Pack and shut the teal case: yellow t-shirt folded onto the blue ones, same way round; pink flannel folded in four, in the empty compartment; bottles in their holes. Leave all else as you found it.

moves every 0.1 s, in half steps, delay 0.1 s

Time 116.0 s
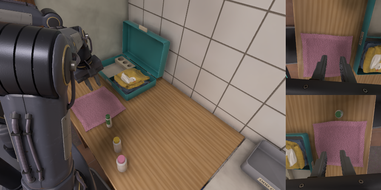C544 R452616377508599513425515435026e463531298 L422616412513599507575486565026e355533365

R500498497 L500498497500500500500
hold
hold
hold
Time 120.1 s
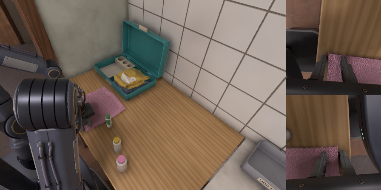C544 R438666361505600503421506438027e458557303 L407666398504600503572495569029e354558363

L499502498500500500509
hold
hold
hold
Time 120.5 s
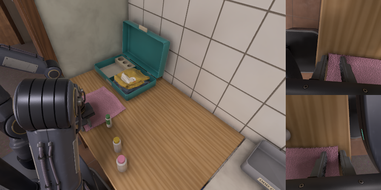C544 R438666361505600503421506438027e458557303 L407666398504600504572494569028e354558362

hold
R499504498500500500497 L502502499498500501497
R499504498500500500508 L502502499498500501508
hold
L499504498500500500497
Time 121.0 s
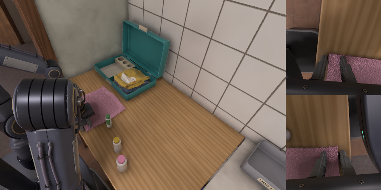C544 R438666361505600504421506439024e457557303 L407666398504600503572495570025e354558363

R500504497500500503497
hold
L499504498500502503508
R500504497499500498508 L497504497500502503497
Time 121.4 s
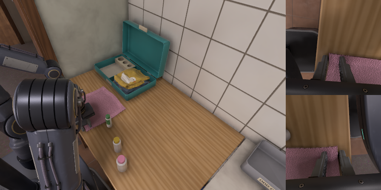C544 R438666361504600504421506439025e458557302 L407666398504600504572494570022e354558363

R500504497499500498497 L497504497498500501500
R499504498498500501500
hold
L500504497500500500497
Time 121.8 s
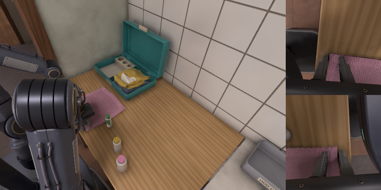C544 R438666361505600504421506439020e458557303 L407666398504600504572494569020e354558363

R500504497500500500497
L499504498498500501497
hold
L497504497500500503497
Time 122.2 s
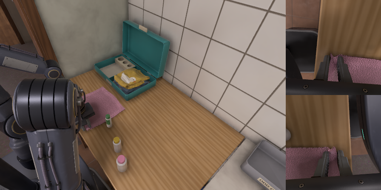C544 R438666361505600504421506439018e458557302 L407666398505600504572494570016e354558363

hold
L497504497498500501497
hold
L497504497498500501497
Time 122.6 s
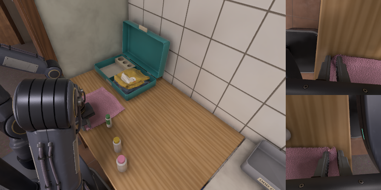C544 R438666361505600504421506439018e458557302 L407666398504600504572494570011e354558363

hold
hold
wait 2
R500504497498500501495 L497504497498502501497
hold
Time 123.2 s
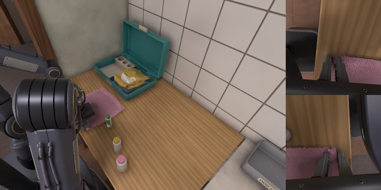C544 R438666361505600504421506439018e458557302 L407665398504600504572494570004e354558363

hold
hold
L497504497501500502500
R499504496500500500496
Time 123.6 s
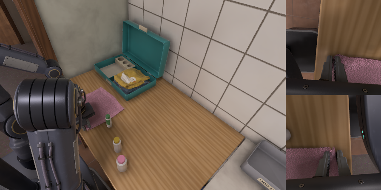C544 R438666361504600504421506439014e458557303 L407665398504600503572495569004e354558362

hold
R499504496497500500497 L497504497498500501500
hold
R500504497498500501497
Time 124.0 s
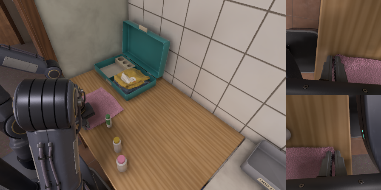C544 R438666361505600504421506438006e458557303 L407665398504600504572494569004e354558362

hold
L499502498
R503492497 L500492500
R504478499498498501500 L503478500498502504500
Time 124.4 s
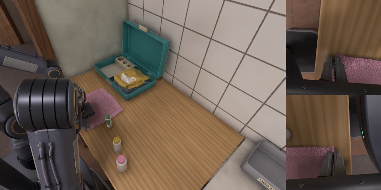C544 R438665361504600504421505438004e458557302 L407665398504600503572495569004e354558362

R507468502497498503504 L507466505498504504500
R511462504497498503500 L509462508497506503500
R515460508497496503500 L513462509497506503500
R518462511495496504500 L516460513497504505500
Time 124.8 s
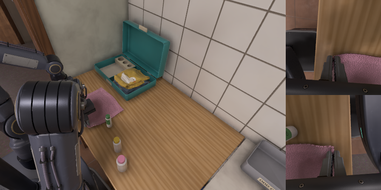C544 R440657362502600502423502437004e461556299 L409657400502600501574498567004e353558361

R520464514494498505500 L519462516495504507500
R524468516494498505500 L524468519495502507500
R531468524494500508500 L532468525494500508500
R538470528492500509500 L536470530492500509500
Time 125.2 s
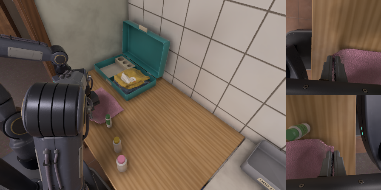C544 R445651366498600498423497436004e465557300 L414651403498600498575503566004e357558368

R543474531492500509500 L542474533492500509500
R544480533492500509500 L542480533494500511500
R543490531491500508500 L540490534494502511500
R542500530491500511500 L539500533492502509500
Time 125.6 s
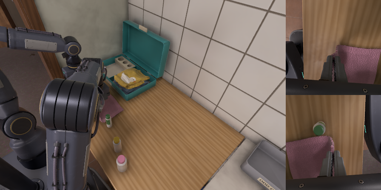C544 R454645374490599492424487436004e469560306 L423645411490599492575513565004e367560380

R540512528491500511500 L539512533491500511500e552526563
R539520527492500509500 L537520531492500512500e554530562
R538526528492500509500 L535526528494500511500
R535528525492500509500 L532526525492500509500
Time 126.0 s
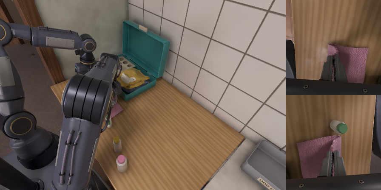C544 R463649381482597486426477437004e474566316 L432649418482597485574523564004e379566393

R531528521491500508500e512532545 L528526523492500509500
R527528519492500507500 L525526520494500508500
R523528517494500505500 L520528517495500507500
R519526513495500507500 L517528514497500505500
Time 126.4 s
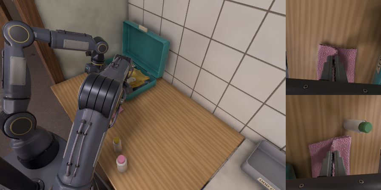C544 R469655386476595480427469439004e477573325 L438655423476595479572532562004e389573401

R515524508497500505500 L513524512497500505500
R512522505497500503500 L511520509497500505500
R507512502
L500502500
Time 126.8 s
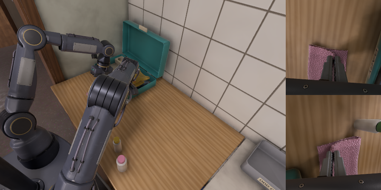C544 R473660389473594477429465440004e480577329 L441660426473593476570536561004e393577404

hold
R500500497
hold
L491492492
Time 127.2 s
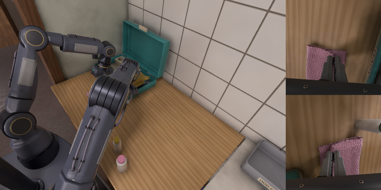C544 R473660389473594478429465440004e480577329 L441660426473593476570536561004e393577404

L483484486
L476480481502500499500
L475480480
L477482483
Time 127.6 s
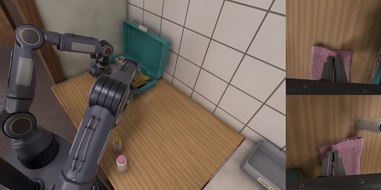C544 R473660389473594478429465440004e480577329 L438657423474594477571535561004e389573401

R502500496 L481486484503500500500
R502502496497500500500 L487492491
R502502496 L490496495
R502504496 L497504500498500504500
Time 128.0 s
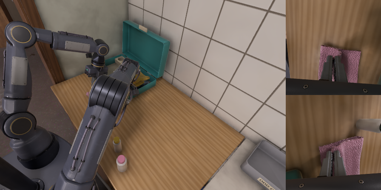C544 R473660389472593477429464440004e480578329 L435655421474594478571534562004e386571399

R502504496500500500500 L500512503
R502504496 L505518506
R502504496 L507520508498500501500
R500504497497500500500 L508520509498500504500
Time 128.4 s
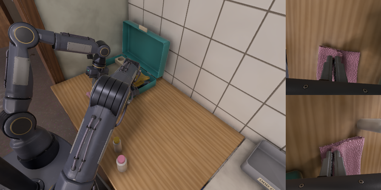C544 R473661389472593477429463440004e480578330 L437658422473593477570536561004e389574402

R500502497 L508516509
L504510505
hold
hold
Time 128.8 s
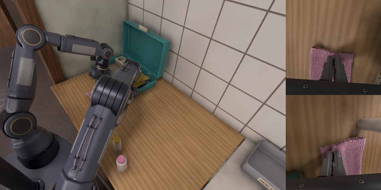C544 R473662389471593476429463441004e480579330 L438662423471593476570537561004e392576403

hold
R500500497500500500516 L497498497500500500516
hold
hold
hold
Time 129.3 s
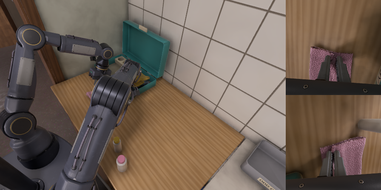C544 R473662389471593476429462441004e481579330 L438662423472593476570537561020e392576403

hold
hold
hold
hold
R504498502505500496500 L507498505503500497500
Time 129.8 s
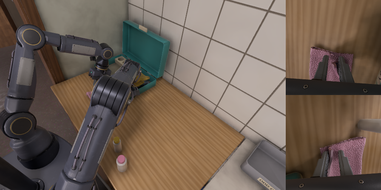C544 R473662389471593476429462441020e480579330 L438662423471593476570538561020e392576403

R511498506506500492500 L515500511506500492500
R516498510509500489500 L522500516509500489500
R519500513511500488500 L523500517511500488500
R519500513511500485500 L526500517512500487500
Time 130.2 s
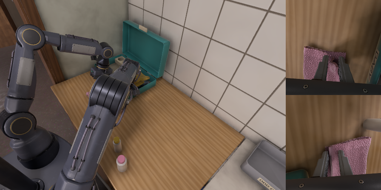C544 R476662391478596482426472439020e479577329 L442662427478596481572529563020e391576403

R517500514513500484500 L523500517513500484500
R516500513515500484500 L519500516514500483500
R512498508514500485500 L515498511515500484500
R508494503512500487500 L510494505512500487500
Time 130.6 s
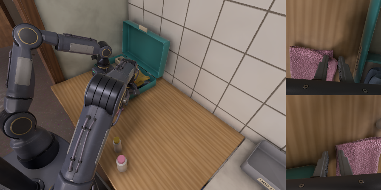C544 R480662394490599491424487436020e477574327 L447662431490599491575513565020e389574401

R504486502509500489500 L504486502508500491500
R503472500506500492500 L503474500506500492500
R503462500505500493500 L503462500506500492500
R503458500505500493500 L502456499505500493500
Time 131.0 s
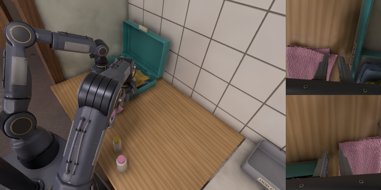C544 R481657395496600497423495436020e475571323 L447657432497600497575505566020e385571398

R502458499503500495500 L502456499505500496500
R502460499505500496500 L502460499505500496500
R500466497505500496500 L502466499
R499478498 L500480497502500499500
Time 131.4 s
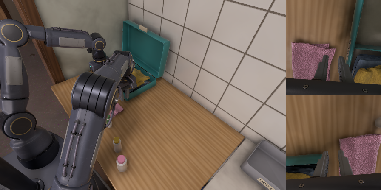C544 R481648395500600500423500436020e473568320 L448649432500600500575501566020e382568395

L500492497
hold
R500500497
hold
hold
